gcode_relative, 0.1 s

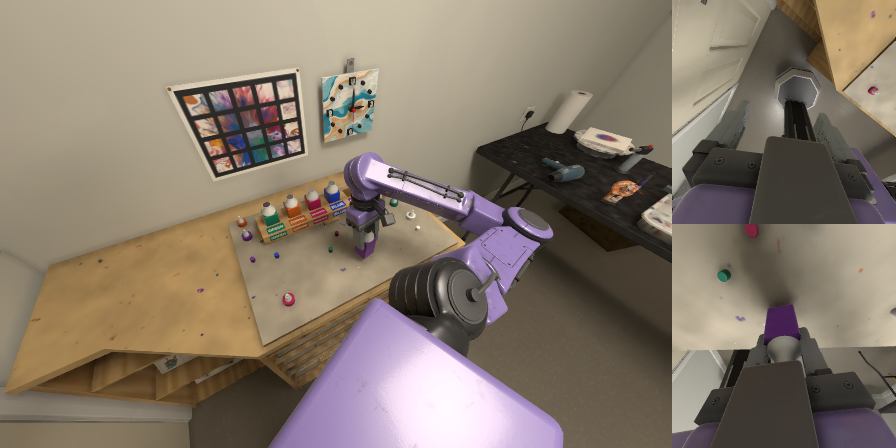R 269 -420 977, -17 4 -99, -22 -98 0, 43. L 360 201 1229, 0 0 -100, 0 -100 0, 94. Base. Head -52 48. Camera 98 -62 1480, 41 -52 -75, -79 -62 0

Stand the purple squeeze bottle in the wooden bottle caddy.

T1 G91 G1 X14.6 Y-17.3 Z6.5 A-0.3 B-0.3 C-1.0 S40.0
